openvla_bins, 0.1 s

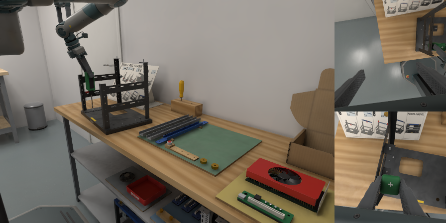R -444 -211 1220, 27 78 57, 66 28 -70, 42. L -632 -525 1326, 0 95 31, 70 22 -68, 128. Base. Camera 1219, 0 -95 -31

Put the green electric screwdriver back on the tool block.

128 127 128 128 128 128 63 128 128 128 128 128 128 255 128 128 128
